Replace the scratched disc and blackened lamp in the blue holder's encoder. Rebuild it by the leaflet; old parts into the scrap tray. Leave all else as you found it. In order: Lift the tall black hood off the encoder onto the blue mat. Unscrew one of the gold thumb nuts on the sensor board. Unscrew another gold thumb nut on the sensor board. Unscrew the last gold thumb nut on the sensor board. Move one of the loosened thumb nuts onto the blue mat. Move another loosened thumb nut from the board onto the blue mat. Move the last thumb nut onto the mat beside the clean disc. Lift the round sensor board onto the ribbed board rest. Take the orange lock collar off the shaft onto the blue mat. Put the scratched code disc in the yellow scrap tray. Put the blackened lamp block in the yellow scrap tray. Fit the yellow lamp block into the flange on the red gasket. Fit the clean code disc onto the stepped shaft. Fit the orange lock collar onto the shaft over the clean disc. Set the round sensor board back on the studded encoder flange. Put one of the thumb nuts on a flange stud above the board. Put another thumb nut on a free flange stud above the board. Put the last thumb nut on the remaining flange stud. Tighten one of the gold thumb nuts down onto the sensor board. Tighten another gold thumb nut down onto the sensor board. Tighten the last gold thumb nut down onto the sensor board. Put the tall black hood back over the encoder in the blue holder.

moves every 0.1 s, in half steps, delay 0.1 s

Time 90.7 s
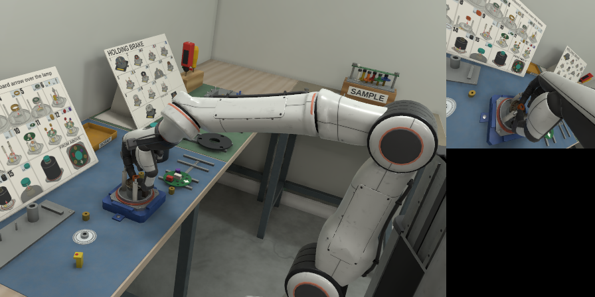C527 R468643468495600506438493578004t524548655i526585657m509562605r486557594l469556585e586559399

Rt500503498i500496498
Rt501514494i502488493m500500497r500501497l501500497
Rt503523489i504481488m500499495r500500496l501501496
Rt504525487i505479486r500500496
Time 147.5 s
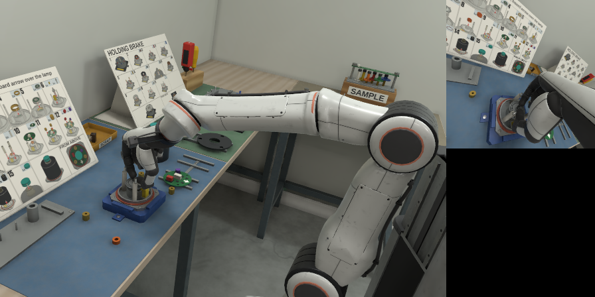C527 R468642468495600505437493578001t524549654i526581657m509562599r485558588l470557580e587559399

Rt500496500i499504500
Rt500496500i499506500m500500502r500499502l500499502
Rt500498500m500500503r500500503l500500502
Rm499500503r500500503l500500502
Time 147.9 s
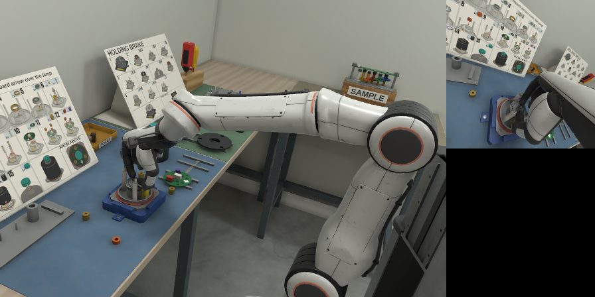C527 R468643468495600505437493578008t524545654i525586657m509562600r486558588l469556580e586559399

Rm499500503r500500503l501500503
Rm500500503
Rr500499502
Rm500500502
Rr500500501
Rr500500501
R502480501
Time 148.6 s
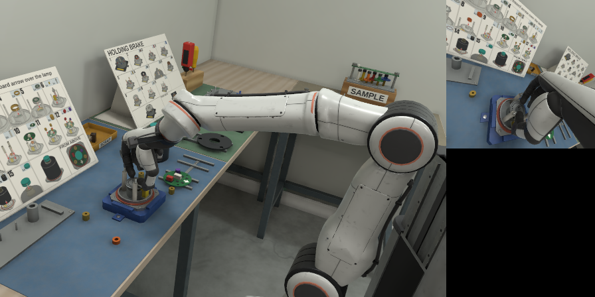C527 R468642468495600505437493578010t524544654i525589657m509562605r486557593l470556584e586559399

R502444501
R501430484t501499500i500501499
R500452455501500498500
R499482426
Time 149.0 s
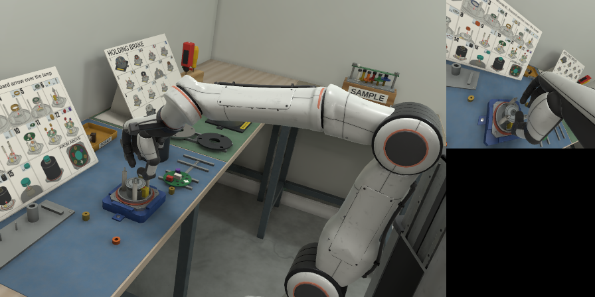C527 R468633467495600505437493578010t524544654i525589657m509562605r486557594l470556584e589559398

R498506405
R500532394
R499558391499500497500
R498570400
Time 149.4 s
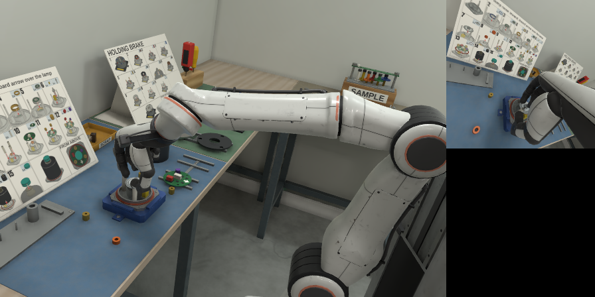C527 R468633448495600506438492578011t525543654i525590656m509562605r486557594l470556584e596561400

R499570415
R501554442
R501526472
hold
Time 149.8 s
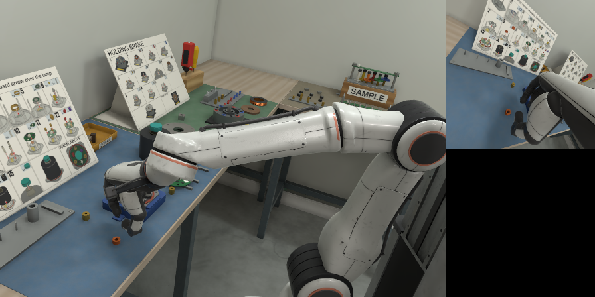C527 R467647430496600507438492578012t525543654i525590656m509562605r486557594l470556584e595560405

hold
hold
hold
R495514504
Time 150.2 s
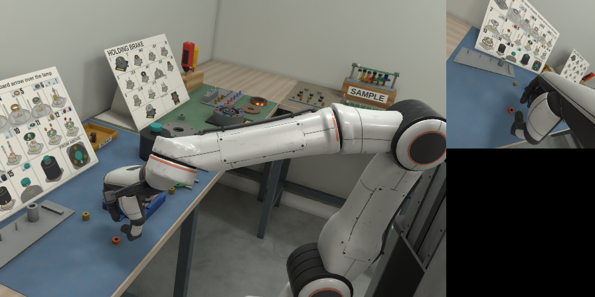C527 R467648429496600506438493578012t525543654i525590656m509562605r486557594l470556584e595560405

R491530506
R490536505
R490532505
R495526504
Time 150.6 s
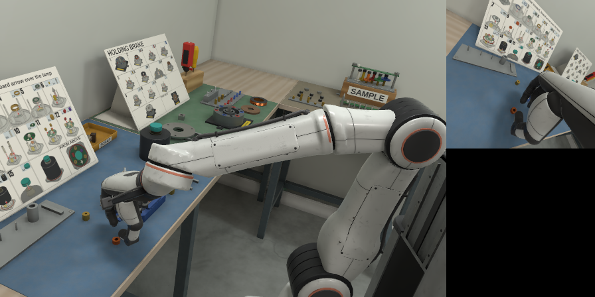C527 R466653430496600506437493578012t525543654i525590656m509562605r486557594l470556584e591560405

R499518502
R500512500
R502510501
R502506501
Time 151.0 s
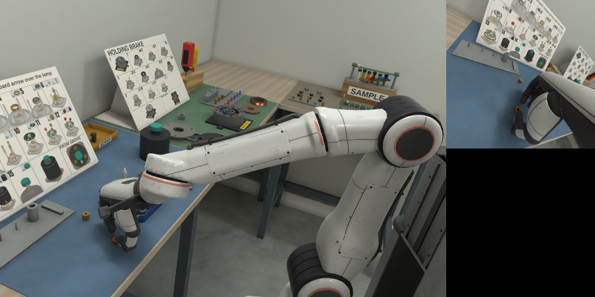C527 R465657430496600506437493578012t525543654i525590656m509562605r486557594l470556584e588559405

hold
hold
Rt500503500i500498500
Rt499505500i500495500
hold
